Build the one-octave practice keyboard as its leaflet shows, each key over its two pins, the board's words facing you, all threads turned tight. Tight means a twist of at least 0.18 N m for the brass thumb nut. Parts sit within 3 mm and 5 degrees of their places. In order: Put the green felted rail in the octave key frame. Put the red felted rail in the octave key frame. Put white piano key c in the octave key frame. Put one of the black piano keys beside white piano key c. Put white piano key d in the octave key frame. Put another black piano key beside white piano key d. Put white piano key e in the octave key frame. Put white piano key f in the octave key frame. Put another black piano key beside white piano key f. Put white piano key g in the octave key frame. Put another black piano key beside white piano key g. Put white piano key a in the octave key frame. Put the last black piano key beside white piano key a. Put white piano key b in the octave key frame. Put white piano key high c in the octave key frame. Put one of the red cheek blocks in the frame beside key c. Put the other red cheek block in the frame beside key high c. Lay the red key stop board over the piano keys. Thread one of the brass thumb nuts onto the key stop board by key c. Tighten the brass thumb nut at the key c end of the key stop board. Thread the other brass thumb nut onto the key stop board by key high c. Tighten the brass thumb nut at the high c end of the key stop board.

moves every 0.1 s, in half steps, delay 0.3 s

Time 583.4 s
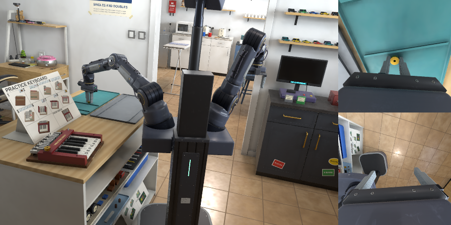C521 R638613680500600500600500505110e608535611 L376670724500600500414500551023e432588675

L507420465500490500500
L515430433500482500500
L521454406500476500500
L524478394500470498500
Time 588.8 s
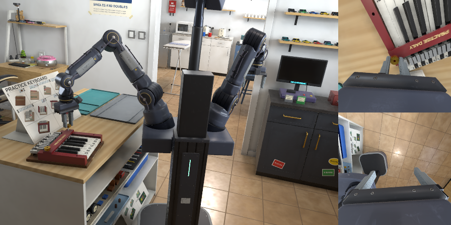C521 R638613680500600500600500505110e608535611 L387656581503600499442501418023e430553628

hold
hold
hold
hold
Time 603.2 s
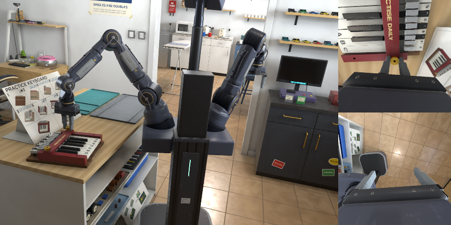C521 R639613680500600500600500505110e608535611 L386658581501600500414500551023e432550620

L499498496500612500500
L499498496500612502500
L499498496500610502500
L499498496500612502500
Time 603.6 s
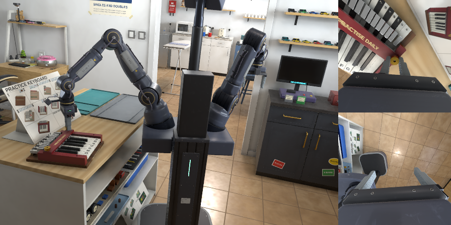C521 R639613680500600500600500505110e608535611 L386659581501600500480500598023e434549616

L499498496500612500500
L499498496500614500500
L499498496500612502500
L499500496500610502500
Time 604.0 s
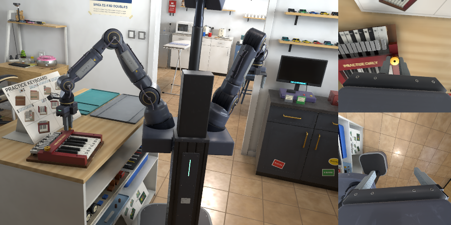C521 R639613680500600500600500505110e608535611 L386659581500600500549500587023e435548614

L500500498500612500500
L500500498500612500500
L500500498500614502500
L499500496500596500500
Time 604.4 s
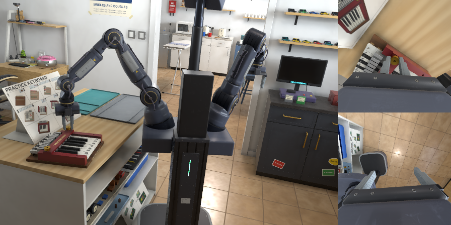C521 R639613680500600500600500505110e608535611 L386659581500600500597500523023e436548611

L499500496500554500500
hold
hold
L500500498
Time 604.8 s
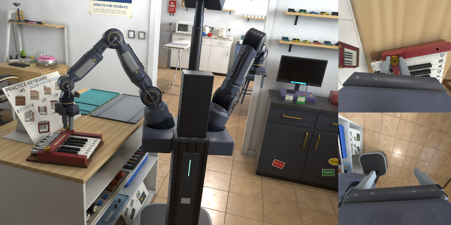C521 R639613680500600500600500505110e608535611 L386659581501600500587500451023e436547609

hold
hold
hold
L500500498500500500510
L500500498500500500509
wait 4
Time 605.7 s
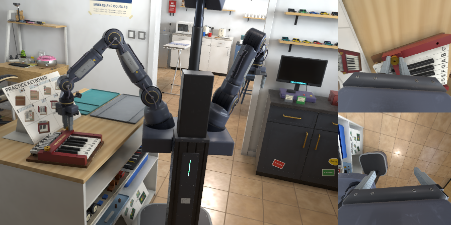C521 R639613680500600500600500505110e608535611 L386659581501600500587500451023e436547609

L502498502
L502498502500474500500
L502498500500432500500
L500500498500404500500
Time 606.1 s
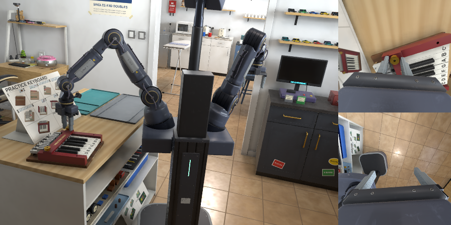C521 R638613680500600500600500505110e608535611 L386659581501600500588500453032e436547609

L500500498500396500500
L500498500500394500500
L502498500500394500500
L502498500500394500500
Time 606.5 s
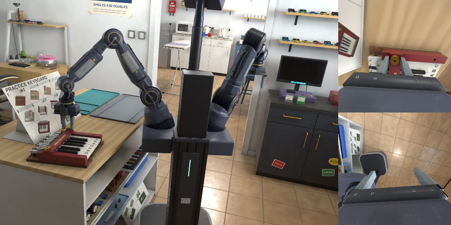C521 R638613680500600500600500505110e608535611 L386659581500600500598500520032e436548611

L502500500500394500500
L500500500500398500500
L500498500500398498500
L500498500500396498500
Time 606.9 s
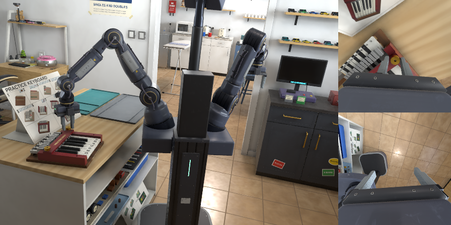C521 R638613680500600500600500505110e608535611 L386659581500600500562500578032e435548614

L500500500500394500500
L502500500500396500500
L502498500500398500500
L502498500500396500500
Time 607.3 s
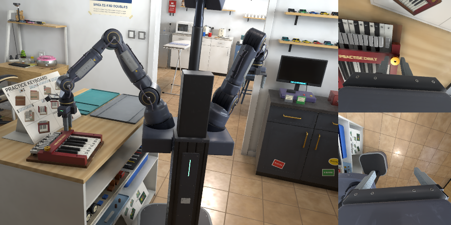C521 R638613680500600500600500505110e608535611 L386659581500600500479500598032e434549617

L502498500500396500500
L500500500500394500500
L500500500500396500500
L500498500500396500500
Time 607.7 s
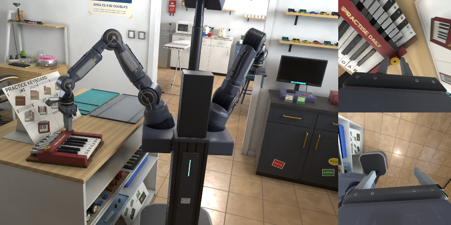C521 R638613680500600500600500505110e608535611 L386658581500600500422500563032e433550620

L502498500500398500500
L502500500500394500500
L500500500500396500500
L500498498500396500500
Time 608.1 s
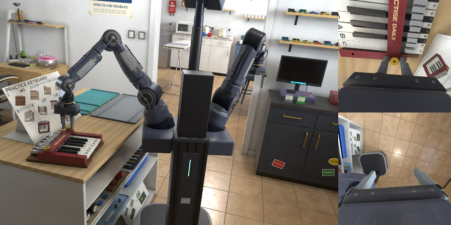C521 R638613680500600500600500505110e608535611 L386658581500600500401500489032e431552624

L502498498500396500500
L502500500500424500500
L500500500500466500500
L500498500500492500500
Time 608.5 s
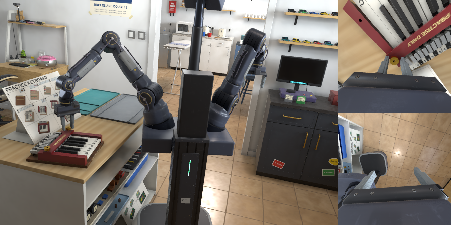C521 R638613680500600500600500505110e608535611 L386658581500600500443500418032e429555629

L502498500500500500468
hold
hold
hold
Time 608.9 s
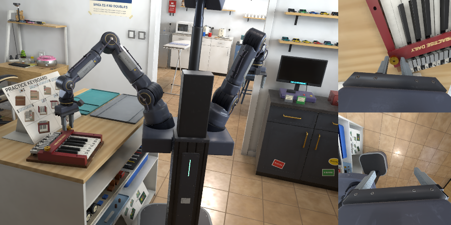C521 R638613680500600500600500505110e608535611 L386658581500600500450500413032e428555630

hold
hold
hold
L500498498500528500500
L500500498500570500500
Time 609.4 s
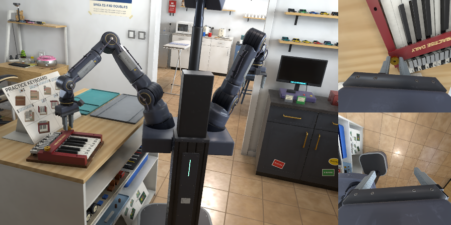C521 R639613680500600500600500505110e608535611 L386658581500600500450501413023e428555630

L500500498500596502500
L500500498500604502500
L500500498500604500500
L500500498500606500500
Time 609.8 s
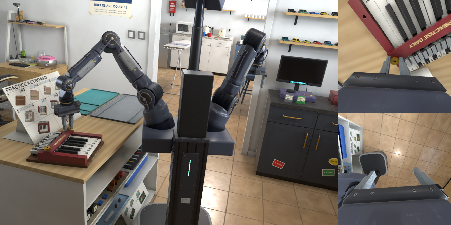C521 R639613680500600500600500505110e608535611 L386658581500600500418500443023e430553627

L500500498500606502500
L500500498500606502500
L500500498500608500500
L500500498500604500500
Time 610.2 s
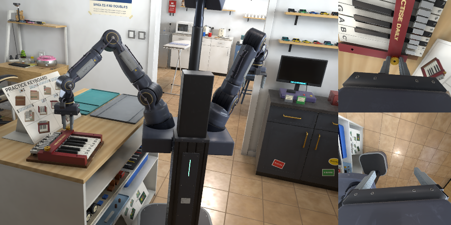C521 R639613680500600500600500505110e608535611 L386658581500600500404500528023e431551622

L502500498500606500500
L502500498500606500500
L502500498500604500500
L502500498500604500500
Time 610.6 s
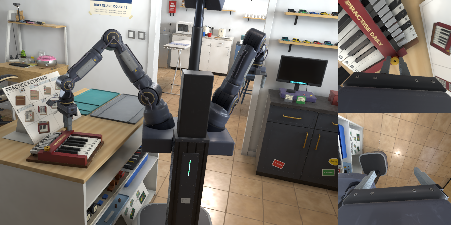C521 R639613680500600500600500505110e608535611 L386658581500600500444500583023e433550618

L502500498500606500500
L502500498500606500500
L501500496502608500500
L501500496500608500500
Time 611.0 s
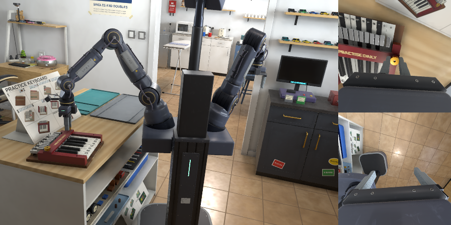C521 R639613680500600500600500505110e608535611 L386658581500600500528500596023e434548615

L501500496500604500500
L501500496500604500500
L501500496500604500500
L501500496500606500500
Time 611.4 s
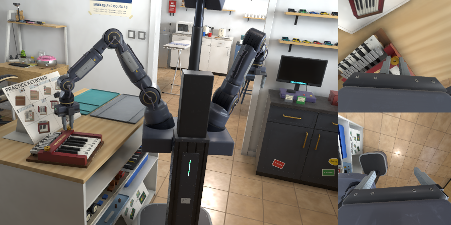C521 R639613680500600500600500505110e608535611 L386658581500600500584500555023e435548613

L499500496500604500500
L499500496500604500500
L499500496500578502500
L499500496500534502500
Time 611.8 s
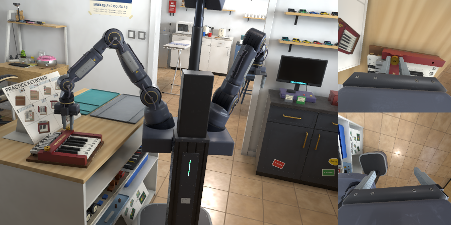C521 R639613680500600500600500505110e608535611 L386659581501600500598500479023e436547610

L499500496500508500500
hold
L500500500500500500500
hold
